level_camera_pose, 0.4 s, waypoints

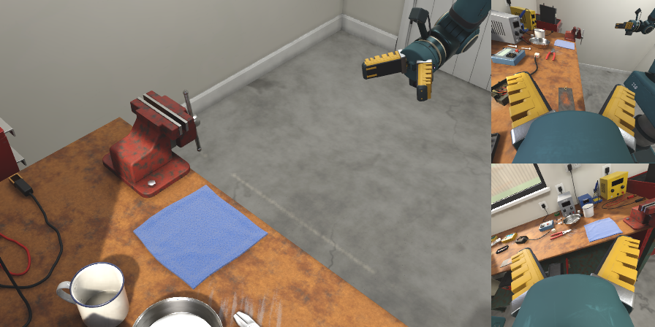R 256 605 866, -75 16 -64, -63 14 76, 87. L 448 667 205, -67 11 74, 74 -5 67, 87. Camera 1756, -1 68 73, 100 1 0
R564651467425516436437514576087 L612667301433511574574495567087

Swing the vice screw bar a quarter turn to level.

R540660483408527471476521595087
